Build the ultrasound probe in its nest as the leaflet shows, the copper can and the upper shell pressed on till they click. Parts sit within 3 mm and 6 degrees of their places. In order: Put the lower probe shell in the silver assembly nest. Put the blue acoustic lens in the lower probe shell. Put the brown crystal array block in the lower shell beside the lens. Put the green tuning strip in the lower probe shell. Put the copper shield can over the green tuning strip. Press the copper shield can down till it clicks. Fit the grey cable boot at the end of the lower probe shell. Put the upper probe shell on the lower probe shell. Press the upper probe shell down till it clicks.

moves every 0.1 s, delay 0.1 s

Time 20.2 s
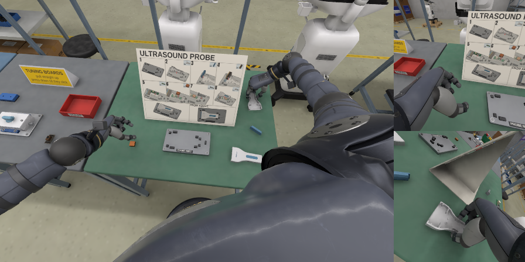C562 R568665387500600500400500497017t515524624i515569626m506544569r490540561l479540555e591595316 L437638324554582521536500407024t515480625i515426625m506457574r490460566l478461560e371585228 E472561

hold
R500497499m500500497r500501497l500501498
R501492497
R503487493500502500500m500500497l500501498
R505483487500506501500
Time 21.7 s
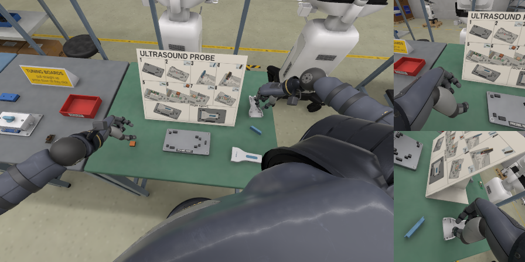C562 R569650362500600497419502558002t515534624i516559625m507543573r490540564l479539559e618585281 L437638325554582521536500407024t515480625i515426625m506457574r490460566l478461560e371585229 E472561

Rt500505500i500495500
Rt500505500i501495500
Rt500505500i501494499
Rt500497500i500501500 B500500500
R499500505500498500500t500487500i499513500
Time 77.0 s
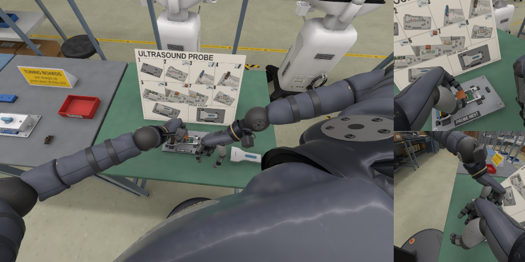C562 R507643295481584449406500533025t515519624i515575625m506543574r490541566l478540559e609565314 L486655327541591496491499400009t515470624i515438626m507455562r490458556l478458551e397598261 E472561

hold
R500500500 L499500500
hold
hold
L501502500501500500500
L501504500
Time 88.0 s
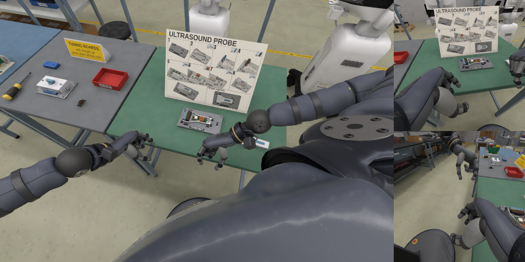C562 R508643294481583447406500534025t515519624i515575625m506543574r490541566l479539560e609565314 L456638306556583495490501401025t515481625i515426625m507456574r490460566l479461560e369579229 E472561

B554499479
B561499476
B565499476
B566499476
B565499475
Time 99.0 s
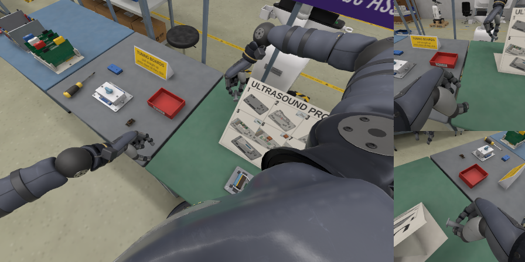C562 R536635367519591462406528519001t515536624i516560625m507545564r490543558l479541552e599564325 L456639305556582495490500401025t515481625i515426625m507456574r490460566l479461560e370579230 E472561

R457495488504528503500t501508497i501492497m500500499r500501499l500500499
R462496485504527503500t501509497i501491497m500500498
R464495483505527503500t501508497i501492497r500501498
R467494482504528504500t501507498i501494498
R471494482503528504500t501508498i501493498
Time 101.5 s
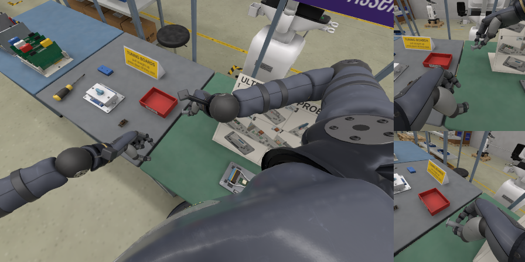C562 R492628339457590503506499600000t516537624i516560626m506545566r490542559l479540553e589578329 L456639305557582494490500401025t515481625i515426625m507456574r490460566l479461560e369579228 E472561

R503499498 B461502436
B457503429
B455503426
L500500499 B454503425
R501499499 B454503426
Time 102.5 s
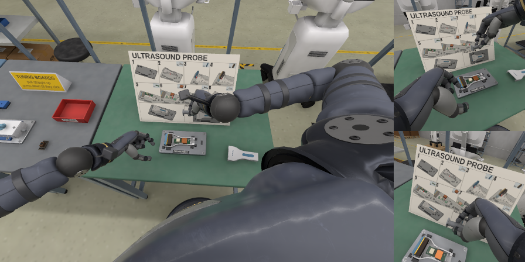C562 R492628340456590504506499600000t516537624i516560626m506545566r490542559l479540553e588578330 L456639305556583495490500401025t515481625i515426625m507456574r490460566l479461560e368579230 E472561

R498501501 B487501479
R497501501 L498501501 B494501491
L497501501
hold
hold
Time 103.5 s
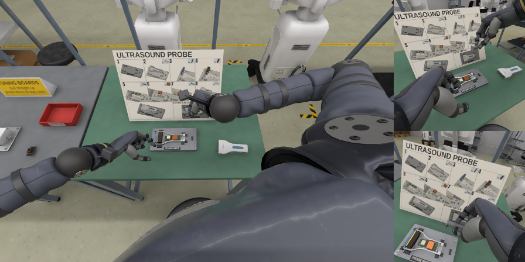C562 R492628339456590503506499600001t515536624i516559625m506545566r490542559l479540553e590578327 L456639305556583495490500401025t515481625i515426625m507456574r490460566l479461560e369579230 E472561

R499505497 B500500500
R499511493
R498522489
R497530487t500505499i500496499
R496538486
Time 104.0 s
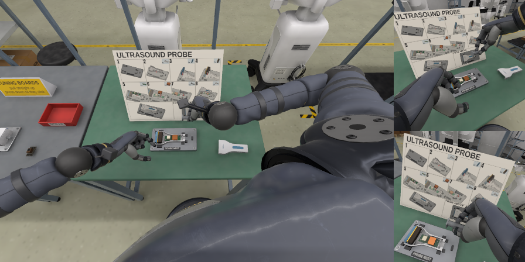C562 R491635336457590503506499600001t515536624i516559625m506545566r490542559l479540553e589582326 L456639305556583495490500401025t515481625i515426625m507456574r490460566l479461560e369579230 E472561

R496541486e490521494
R497538487e491519495
R498531490e493516495
R499522494e495511495
R499514496
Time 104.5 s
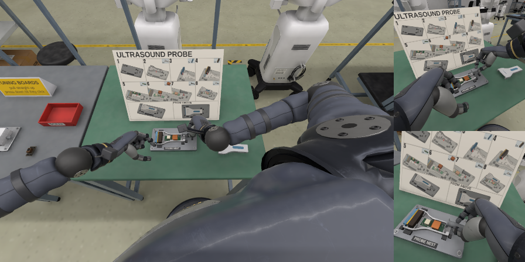C562 R489654330456590503506499600001t515536624i516559625m506545566r490542559l479540553e585592323 L456639305556582495490500401025t515481625i515426625m507456574r490460566l479461560e369579230 E472561

R500508498
R500503499
hold
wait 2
R500501500501501500500
R500503500501502500500
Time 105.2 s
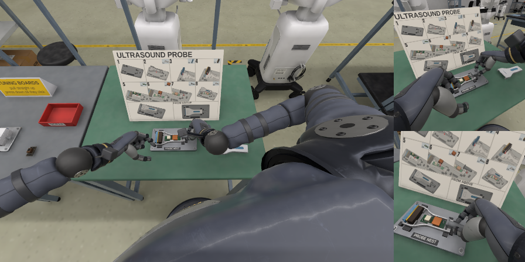C562 R489657329456590503506499600001t515536624i516559625m506545566r490542559l479540553e584594322 L456639305556582495490500401025t515481625i515426625m507456574r490460566l479461560e369579230 E472561

R500505500
R500504501
R501504500
R501505500
R500505500
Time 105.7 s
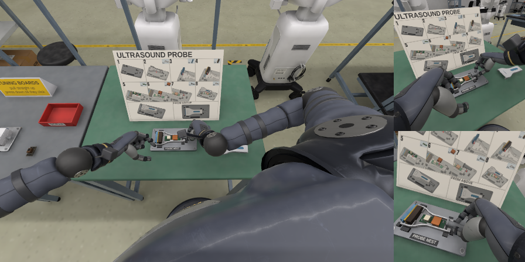C562 R489659330457590505508498600001t515536624i516559625m506545566r490542559l479540553e583596322 L456639305556582495490500401025t515481625i515426625m507456574r490460566l479461560e370579230 E472561

R500504500
hold
hold
R500502500t501504499i500496499
Rt500501500i500499500
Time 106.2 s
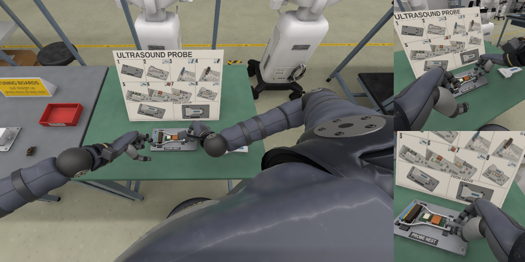C562 R489660330456590505508498600001t515536625i516559625m506545566r490542559l479540553e583596321 L456639305556583495490500401025t515481625i515426625m507456574r490460566l479461560e369579230 E472561

Rt500499500i500501500
Rt500498500i500502500
R500501500t500497500i500504500
Rt500497500
Rt500497500
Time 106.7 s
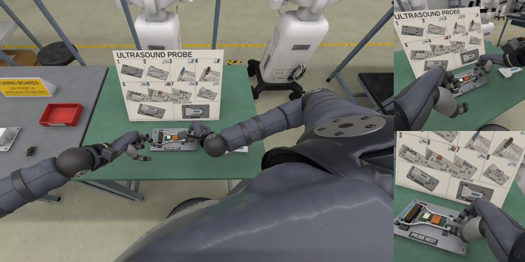C562 R489661330457590505508498600004t515534625i516561625m506545566r490542559l479540553e583597321 L456639305556582495490500401025t515481625i515426625m507456574r490460566l479461560e369579230 E472561

Rt500496500i499500500m500499503r500500502l500500502
Ri499500500m500498504r500499505l500499504
R500500501t500498500m500499504
Rm500499504r500499504l500499504
Rm500500502l500500502
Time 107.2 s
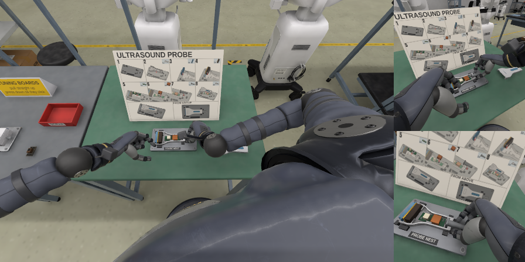C562 R489661330457590505507498600009t515530625i515564625m506543570r490541563l478539557e583597321 L456639305556582495490500401025t515481625i515426625m507456574r490460566l479461560e369579230 E472561

Rm500500502r500500502
Rm500501502l501500501
Rr500500501
R500498500m500501502 L499500500
R500492500 L496499499
R501485500t500496500i500504500 L491498498
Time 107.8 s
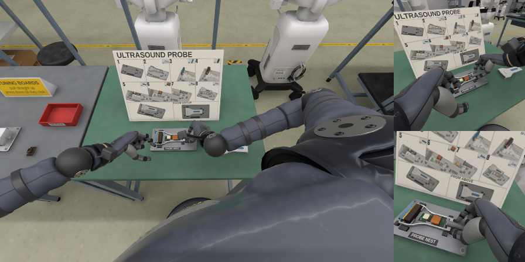C562 R489660330457590505508498600009t515530625i515564625m506543574r490540566l479539559e583596321 L456639305556582495490500401025t515481625i515426625m507456574r490460566l479461560e369579230 E472561

R504481499t500488500i500512500 L486497496
R510480498t501485500i500516500e510487503 L481496495
R521482496i500512500e520481499 L476495494
R534486493t500494500e531476492 L473494493
R547491490499500499500e541469484 L473494494
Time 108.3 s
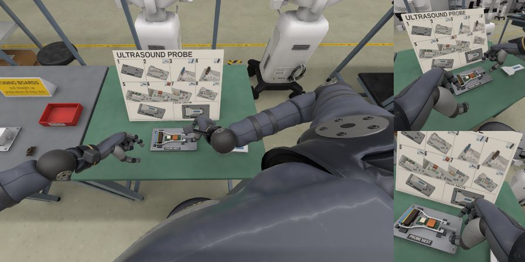C562 R496650329457590505508498600031t515515625i515579625m506544574r490540566l479539559e589591322 L446637303556582495490500401025t515481625i515426625m507456574r490460566l479461560e367572225 E472561

R555495489499501499500e545462479 L476495494
R559499488e543456475 L480497495
R558503488499501499500 L484500496
R555506489 L489503498
R550508489499500499500 L493504499
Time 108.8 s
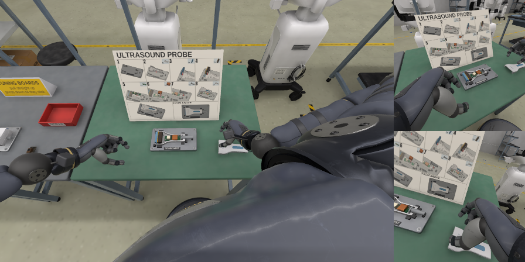C562 R525650323458591504509499600033t515514625i515579625m506544574r490540566l479539559e610570311 L434635300556582495490501401025t515481625i515426625m507456574r490460566l479461560e363563219 E472561

R542510491 L497503499
R533511494
R522512496
R513511498
R505506499
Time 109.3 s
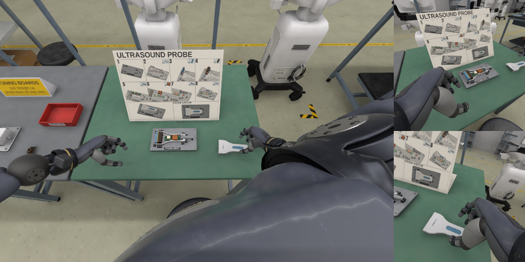C562 R543655319459591504509500600033t515514625i515579625m506544574r490540566l479539559e617556304 L433636300556582495490500401025t515481625i515426625m507456574r490460566l479461560e363563219 E472561

R501502499
hold
hold
R496502501t500504500i500496500
R491505502500500499500t500507499
R489510502t500503500i500497500
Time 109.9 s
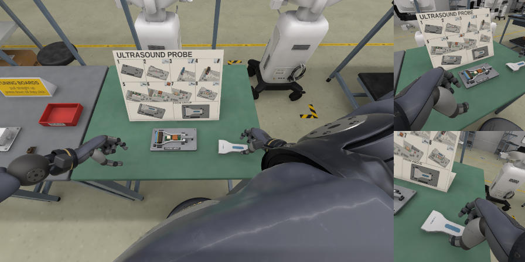C562 R543656318459591504509500600032t515515625i515579625m506544574r490540566l479539559e617558304 L433636300556582495490500401025t515481625i515426625m507456574r490460566l479461560e363563219 E472561

R489514501t500505499i500497499
R492515501t500499500i499500500
R495515500
R498512500
R499508500
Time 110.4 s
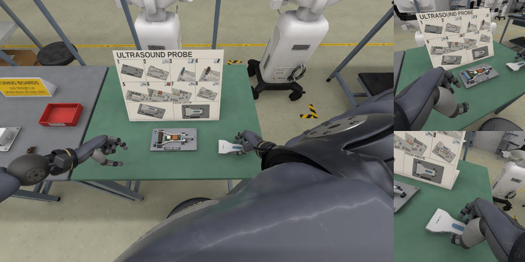C562 R539663319460591504509500600026t515519624i515576625m506544574r490540566l479539559e614567306 L433636300556582495490500401025t515481625i515426625m507456574r490460566l479461560e364563219 E472561

Ri500499500
R500501500
R500500500t500504500i500496500
Rt500505500i500495500
Ri500495500
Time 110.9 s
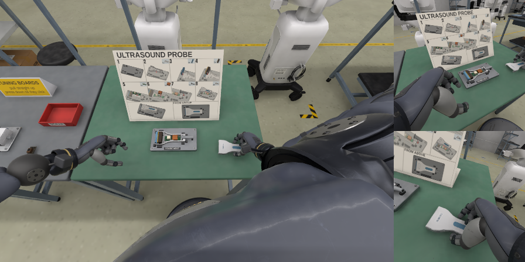C562 R539666319460591504509500600026t515519624i515575625m506544574r490540566l479539559e613569307 L433636300556582495490500401025t515481625i515426625m507456574r490460566l479461560e364563219 E472561

Rt500504500i500495500
Rt500504500i500495500
Rt500501500i500497500
Rt500504499i501495499m500500499
Rt500509498i501491498m500500497r500500497l500500498
Rt501513497i502487497
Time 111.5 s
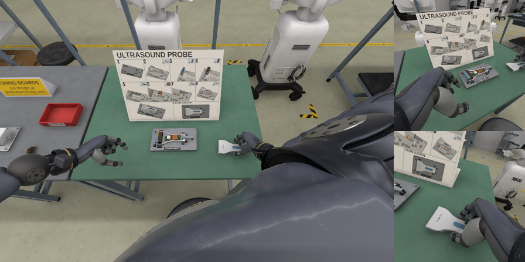C562 R538665319460591504509500600019t515523625i515570626m506544574r490540566l479539559e613569307 L433636300556582495490500401025t515481625i515426625m507456574r490460566l479461560e364563219 E472561

Rm500500497r500500497l501500497
Rt501514497i502487497m500500497r500500497l501501497 L500500500
Rt501513497m500500497r500500497
Rm500500497r500500497l500500498
R500499500m500500497r500500497l500500498
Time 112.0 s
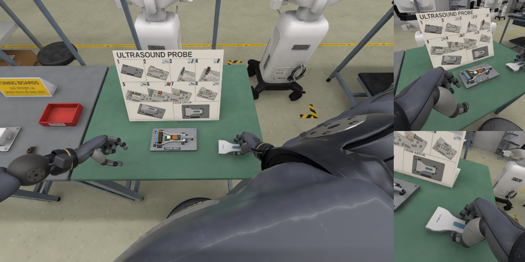C562 R538666319460591504509500600017t515524624i516569625m506544569r490540561l479540555e613569307 L433636300556582495490500401025t515481625i515426625m507456574r490460566l479461560e364563219 E472561

R499492500
R496484501m500500497r500501497l500501498
R486478502
R474476504499500500500
R459479507499499500500m500501498r499501499l500501499
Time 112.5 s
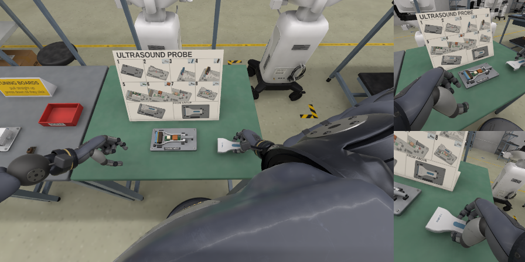C562 R536660320460591504509500600017t515524624i516569625m506544565r490541558l479540553e613566307 L433636300556582495490500401025t515481625i515426625m507456574r490460566l479461560e363563219 E472561

R447482509499498499500e477528521
R441487510499498499500
R439491511499498499500t502513497r500501499l500501499
R439495510499498500500
R440497510499497500500e449532524
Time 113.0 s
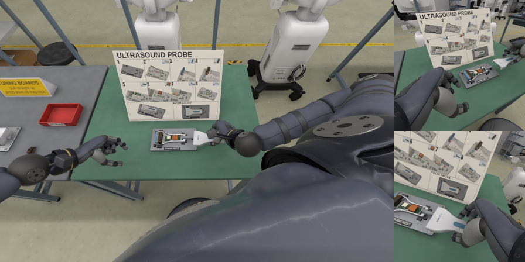C562 R509651324461592501506502600018t515524624i516569625m506545563r490542557l478542552e600581317 L433636300556583495490500401025t515481625i515426625m507456574r490460566l479461560e364563219 E472561

R442500509499498499500e447528522
R446502509499498499500e449523517
R454505508e457517511
R464506507500499500500e466512507
R476507503
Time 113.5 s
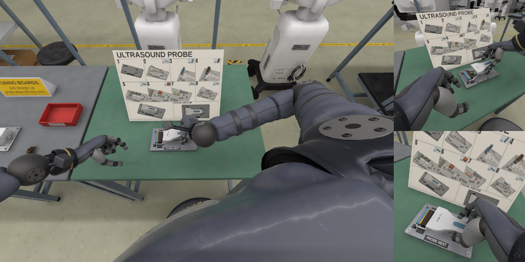C562 R479652329462592497502504600018t516524624i516569625m506545563r490542556l478542551e574595327 L434636300556582495490500401025t515481625i515426625m507456574r490460566l479461560e364563219 E472561

R486507502
R494504501
hold
hold
R501502500500499501500
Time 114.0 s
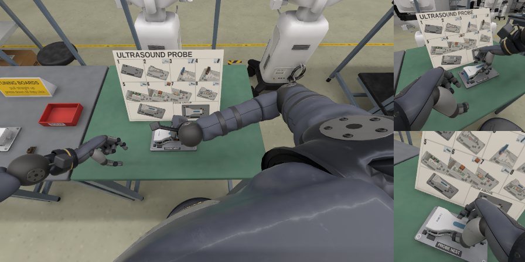C562 R472654330462592497502504600018t516524624i516569625m506545563r490542556l478542551e567598328 L433636300556582495490500401025t515481625i515426625m507456574r490460566l479461560e364563219 E472561

R501504499501498501500
R501505500
R501504500
R500503498
R500502497501500500500
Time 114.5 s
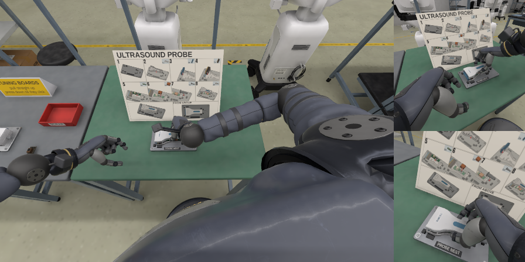C562 R472656331461592497500503600018t516524624i516569625m506545563r490542556l478542551e567599327 L433636300556582495490500401025t515481625i515426625m507456574r490460566l479461560e363563219 E472561

R500502498502500501500
R501503499502500501500
R501505500502500502500
R501505500502500502500
hold
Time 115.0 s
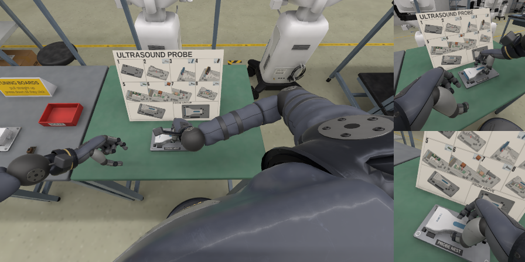C562 R472658330460592500500500600018t516524624i516569625m506545563r490542556l478542551e568600326 L433636300556582495490500401025t515481625i515426625m507456574r490460566l479461560e364563219 E472561

R500501500
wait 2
Rt501510498i501490498
Rt500503499i500497499
Rt500499500i500501500
Rt500498500i500502500
Rt500497500i500503500
Rt500497500i500503500
hold
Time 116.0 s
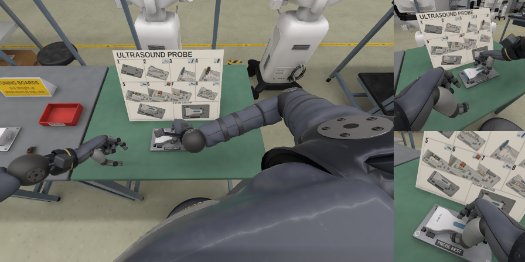C562 R472659330459591501500499600021t516522624i515572626m506545563r490542556l478542551e568601326 L433636300556582495490500401025t515481625i515426625m507456574r490460566l479461560e364563219 E472561

Ri500502500m500499505r500500503l501498502
Rm500498507r500499504l500499503
Rm500498508r500498507l500499504
Rm500500506r500500504l500499503
Rm500501504r500500504l501497504
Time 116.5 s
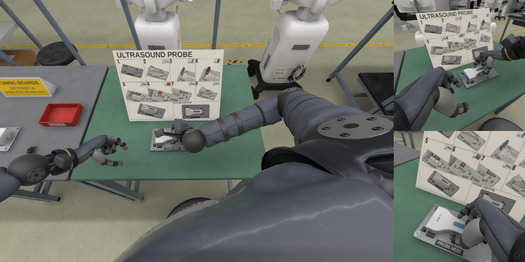C562 R472659330459591501500499600024t516520624i515574625m506543570r490541560l478541554e568601326 L433636300556582495490500401025t515481625i515426625m507456574r490460566l479461560e364563219 E472561

Rr500500502l501498503
Rr500500502l501499504
R500496500m500500501r500500502l500500502
R500493500
R499491500r500499501
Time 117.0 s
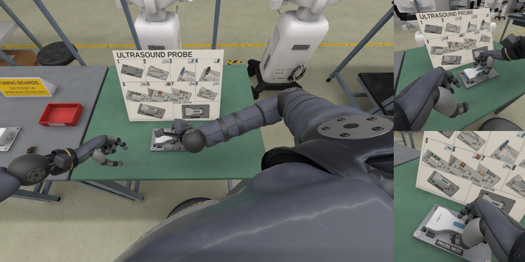C562 R472658330459591501500499600025t516520624i515575625m506544574r490541565l479538559e568601326 L433636300556582495490500401025t515481625i515426625m507456574r490460566l479461560e364563219 E472561

R497492500499499500500r500499501l500501500
R497495500
R499498500
hold
Rt500504500i500496500
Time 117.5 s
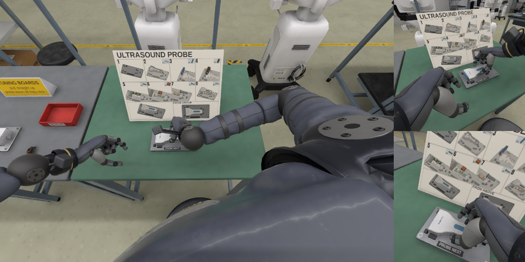C562 R471655330459591499499500600025t516520624i515575625m506544574r490540566l478539559e568600327 L434636300556582495490500401025t515481625i515426625m507456574r490460566l479461560e364563219 E472561

Rt499511500i500488500
Rt499511500i500488500
Rt499511500i500488500
Rt500503500i500494500
Rt500502500i500496500
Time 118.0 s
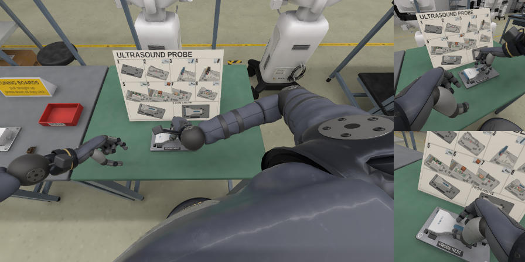C562 R471655330459591499499500600006t515532624i515561626m506544574r490540566l478539559e568600327 L433636300556582495490500401025t515481625i515426625m507456574r490460566l479461560e364563219 E472561

Rt501501500i501496499
Rt501513496i502486495m500500498r500500498l501500499
R500501500t501503499i501497499m499500500r500500499l501500500
R500503500t501512496i502489496m500500498r500500498l500500499e498499502
R500506500t500496502i499508502m500500501r500500501l500500501
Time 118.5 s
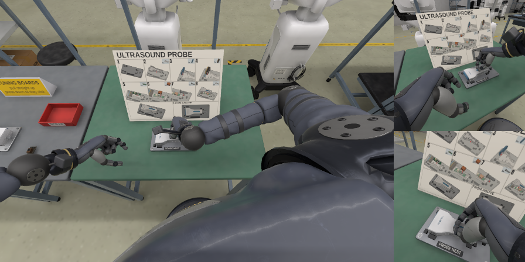C562 R471655330459591499499500600000t516538623i517552623m506544573r490540565l479539559e568600327 L433636300556582495490500401025t515481625i515426625m507456574r490460566l479461560e364563219 E472561

R500507500t500503499i500498499m501500500r500501500l500499500
R501510500t499495502i498507502m500500502r500500501l500500501
R500513501i499505502m500500501
R500515501t499499501i500501500
R500518501t500507498i501493497m500500497r500500497l500500498
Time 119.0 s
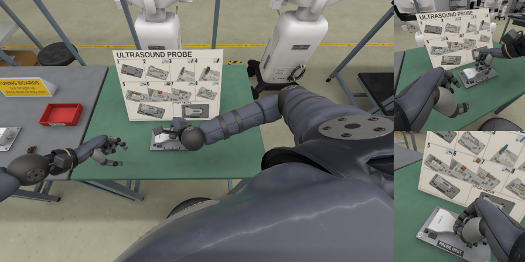C562 R471656331458591500499499600000t517540622i517553624m506544574r490540566l478539559e567599328 L433636300556583495490501401025t515481625i515426625m507456574r490460566l479461560e363563220 E472561

R500520501t500512496i502488495l501500497
R500520502499501498500t500514495i502486494m500500497
Rt500517493i503483492m500500497r500500497l501501497
Ri503485493m500500497
Rt500515494m500500497r500500497l500500498
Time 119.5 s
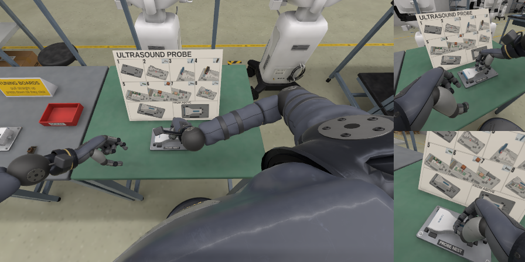C562 R470656331457591500499500600000t518542621i517551623m506544570r490540562l479540556e567600328 L433636301556583495490501401025t515481625i515426625m507456574r490460566l479461560e363563220 E472561

R499518503t500514495i502487494m500500498l500500498
R500511502t498508497i501493497m500499500r499500500l501500500
R500502502t497497501i499505501m500499503r500500502l500500503
R500492502t496489503i498512503m500500505r500500506e499495504
R502482501t496489503i498513503m500500505r500501504e501490506
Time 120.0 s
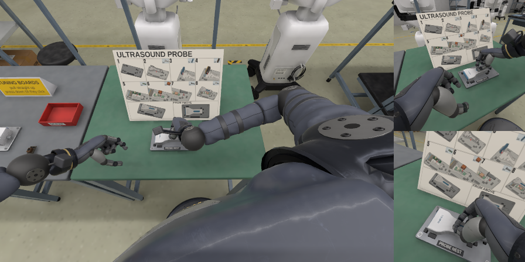C562 R471656330459591499499500600000t518540622i517553623m507543570r490540561l479540556e568600327 L434636300556582495490500401025t515481625i515426625m507456574r490460566l479461560e364563219 E472561

R510474502t498483502i498517502m500500502r500501503l500500502
R520473503t499479501i499521501m500500502r500500502l500500502
R530474507t500474500i500525500
R536476509
R536481509l500499501
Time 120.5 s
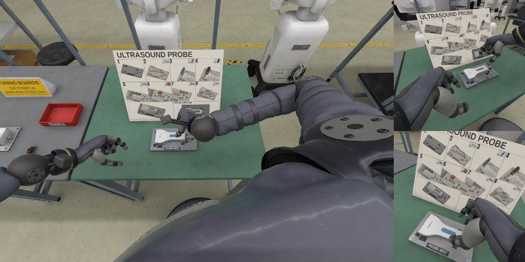C562 R481643332459591500500500600037t515511625i515583626m507543575r490540566l478540559e576592329 L434636300556582495490500401025t515481625i515426625m507456574r490460566l479461560e364563219 E472561

R531487507e532474494
R521494504
R513500502
R506503501
hold
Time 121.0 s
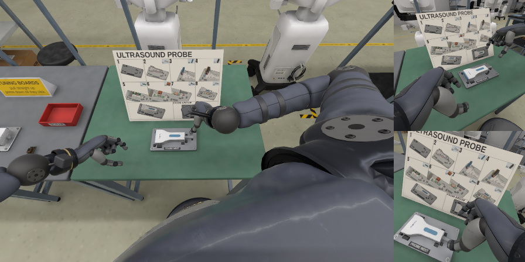C562 R494639335459591500499500600047t515504624i515589625m507543575r490540566l478539560e591581325 L434636300556582495490500401025t515481625i515426625m507456574r490460566l479461560e363563219 E472561

hold
R500500500
hold
hold
hold
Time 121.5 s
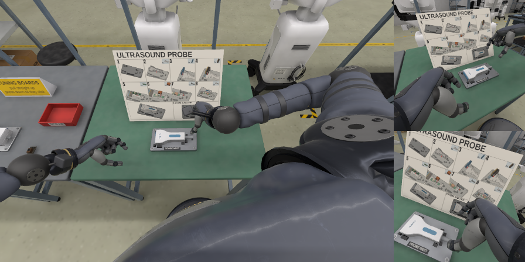C562 R494639335459591500499500600047t515504624i515589625m507543575r490540566l478539560e592581325 L433636300556582495490500401025t515481625i515426625m507456574r490460566l479461560e363563219 E472561

hold
hold
hold
hold
hold
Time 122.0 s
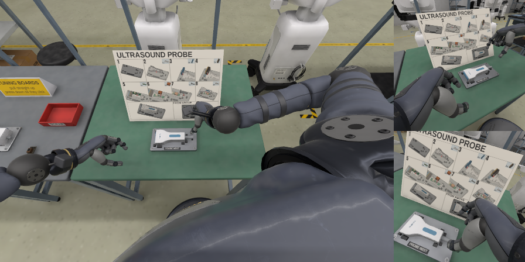C562 R494639335459591500499500600047t515504624i515589625m507543575r490540566l478539560e592581325 L433636300556582495490500401025t515481625i515426625m507456574r490460566l479461560e364563219 E472561

done
